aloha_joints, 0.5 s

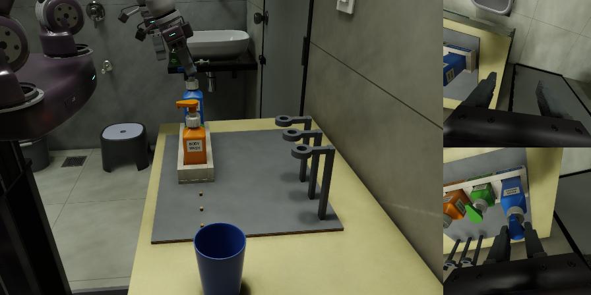R joints -50 24 19 94 -30 32 75, 401 124 1161, 36 1 -93, 0 100 1, 28. L joints 33 -3 28 125 9 23 -36, 303 333 1158, 14 2 -99, -9 100 0, 73. Torso joints 882. Base. Camera 423 -841 1420, 5 88 -47, 100 -7 -2
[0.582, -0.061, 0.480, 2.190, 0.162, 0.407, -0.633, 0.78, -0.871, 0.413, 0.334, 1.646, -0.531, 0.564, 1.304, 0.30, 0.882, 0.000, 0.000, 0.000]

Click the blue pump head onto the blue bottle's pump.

[0.582, -0.063, 0.478, 2.191, 0.161, 0.410, -0.632, 0.78, -0.867, 0.414, 0.327, 1.646, -0.505, 0.575, 1.276, 0.41, 0.882, 0.000, 0.000, 0.000]
